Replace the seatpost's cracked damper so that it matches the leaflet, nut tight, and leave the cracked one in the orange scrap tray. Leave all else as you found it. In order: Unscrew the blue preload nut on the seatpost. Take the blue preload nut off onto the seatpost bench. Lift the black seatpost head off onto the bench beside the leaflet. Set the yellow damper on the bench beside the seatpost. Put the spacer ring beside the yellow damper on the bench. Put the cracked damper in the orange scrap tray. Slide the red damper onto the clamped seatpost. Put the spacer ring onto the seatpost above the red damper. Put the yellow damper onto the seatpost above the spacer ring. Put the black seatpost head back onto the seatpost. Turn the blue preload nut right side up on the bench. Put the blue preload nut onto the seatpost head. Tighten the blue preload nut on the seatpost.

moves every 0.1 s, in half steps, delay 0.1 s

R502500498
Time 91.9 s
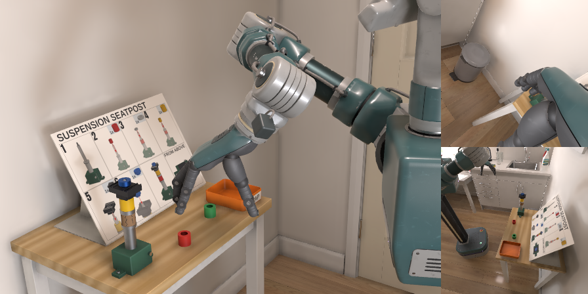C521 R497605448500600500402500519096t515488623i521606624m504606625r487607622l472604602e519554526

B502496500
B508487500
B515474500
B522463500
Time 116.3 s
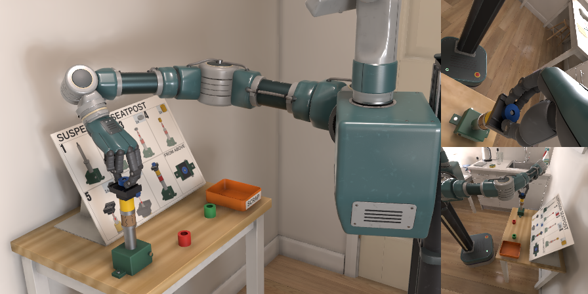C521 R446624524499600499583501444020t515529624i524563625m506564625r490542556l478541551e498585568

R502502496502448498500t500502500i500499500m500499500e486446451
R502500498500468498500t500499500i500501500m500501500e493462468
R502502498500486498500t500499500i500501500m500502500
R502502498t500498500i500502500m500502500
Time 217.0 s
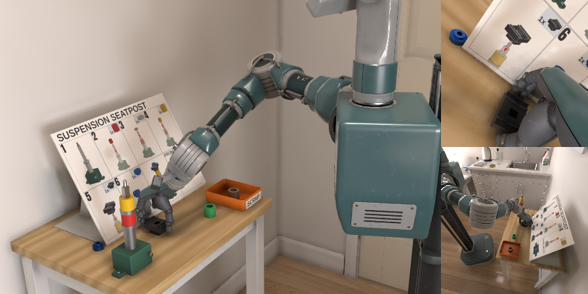C521 R456673562500600500417500555058t515510624i523584626m506583625r490540566l478539560e531589601

Rt500504500i500495500m500495500
Rt500499500i500495500m500500499
Rt500501500i501500500m500499500
Rt500507499i500499499m500497499r500500499l500500499
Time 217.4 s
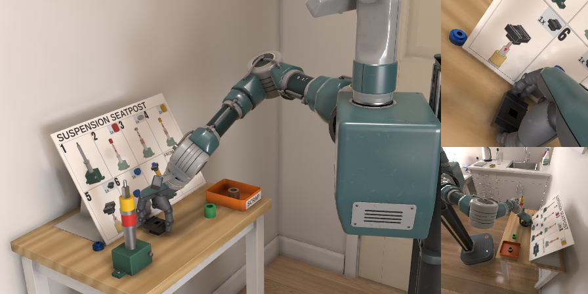C521 R456673562500600500417500555054t515511625i524579626m506580625r490540566l478539560e531589601

Rt501514499i500496499m500494499r500500497l501500497
R502494498t501516498i499494499m500493498
R502470498t501514499i499493500m500492499r500500497l501501497
R500440498t501515498i499492499m499491498r500500497
R500414498r500500497l500500498e520464507
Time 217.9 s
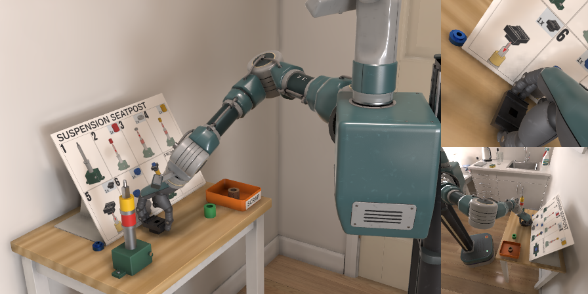C521 R456671562500600500417500555051t515513624i524580625m507580625r490540563l479539556e532588601

R500402496r500500497l500500498e520458505
R498396494e518460503
R498396490t500515498i500493500m500492499r500501497l500501498e516462501
R497396484e508462496
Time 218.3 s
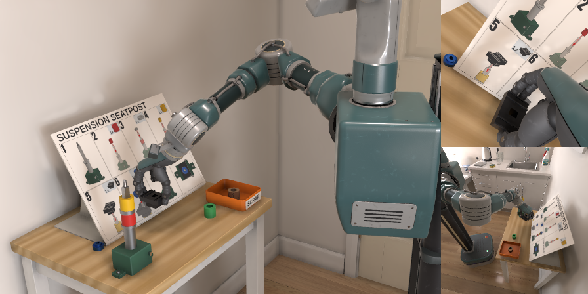C521 R456652562500600500417500555051t515513624i523579625m506579625r491540559l479540554e536580602

R493398474e496462490
R490404459r499501499l500501498e483458481
R487412445500502500500e471454473
R483426431e456456462
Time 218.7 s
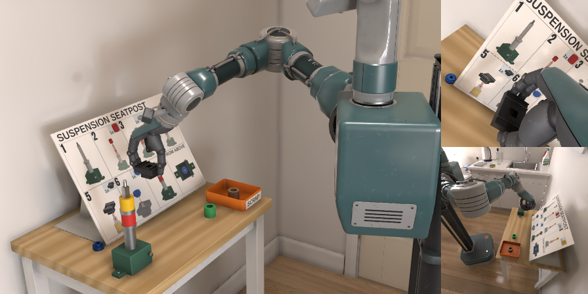C521 R455630557500600500417500555051t515513624i524579626m506579625r490541557l478541552e536571600

R478440417500502500500i499493499r500501499e446460453
R476456409e438466445
R476466405500502500500e439468439
R478474413e445474441
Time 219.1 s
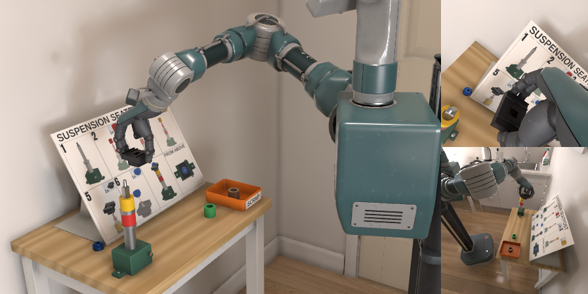C521 R450617541500600500417500556051t515513624i523579625m506579625r490542556l478542551e525562590

R481484425e454482448
R490504449
R495522474
R498520492
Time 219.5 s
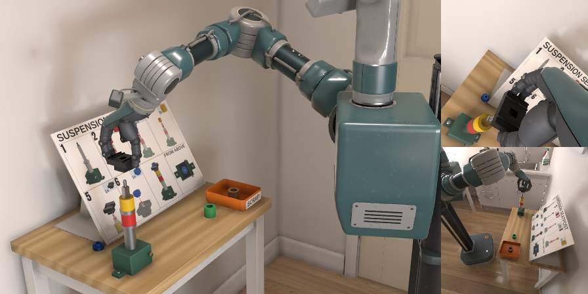C521 R446615525500600500418500557051t515513624i523579625m506579625r490542556l478542551e515558579

hold
hold
hold
R502508496
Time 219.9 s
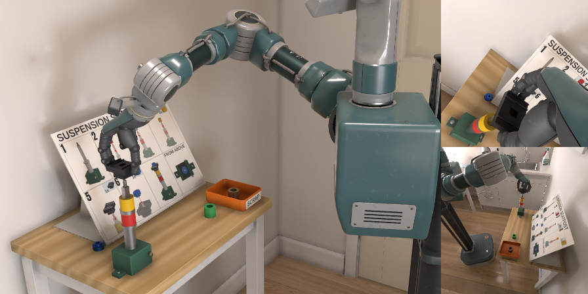C521 R446617524500600500418500557051t515513624i523579625m506579625r490542556l478542551e514559579

R504516496
R504522496
R502522498
R502522498
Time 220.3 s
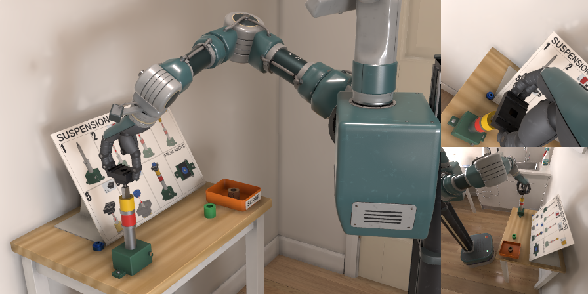C521 R446621524500600500418500557051t515513624i523579625m506579625r490542556l478542551e513561579

R502518498
R502510498
hold
hold
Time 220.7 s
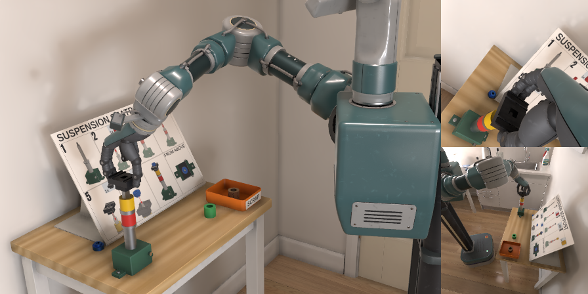C521 R446624524500600500418500557051t515513624i523579625m506579625r490542556l478542551e512563579

R502512498
R502524498
R502526498
R502520496t500511499i500495500m500494499r500501500
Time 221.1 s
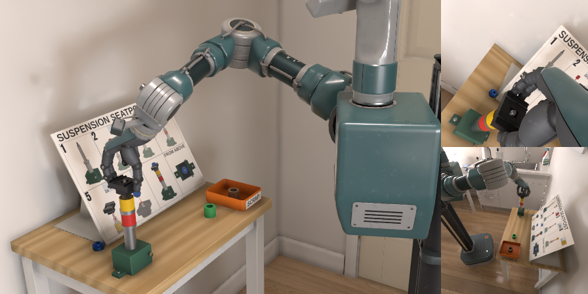C521 R446628524500600500418500557051t515513624i523579625m506579625r490542556l478542551e512564579

R502510496t500504500i500498500m500498500
Rt500499500i500501500m500501500r500499500
Rt500499500i500501500m500501500r500499500
Rt500498500i500502500m500502500
Rt500498500i500502500m500502500
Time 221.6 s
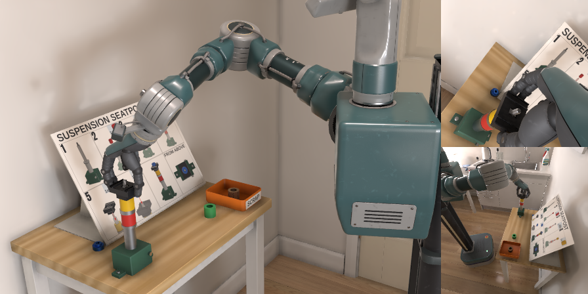C521 R446630524500600500418500557055t515511624i524581626m506581626r490542556l478542551e511565579

R500500498t500495500i500505500m500506500r500500501l500499501
Rt500497500r500498503
Rr500499506l500499504
hold
Rr500500503l501499506
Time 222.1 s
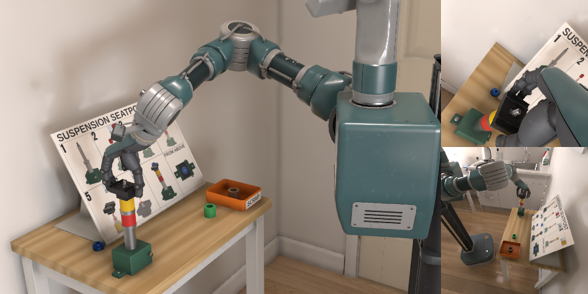C521 R446630524500600500418500557064t515507624i524586626m506586626r490540559l478540552e511565579

Rr500500502
Rr500500502l501499504
Rr500500502
Rr500500502l500500501
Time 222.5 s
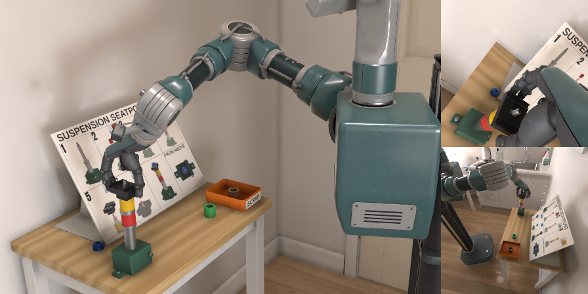C521 R446630524500600500418500557064t515507624i524586626m506587626r490540564l479539559e511565579

R502496498r500500502
R502476498e506484498
R502452498
R502442496
R502448498
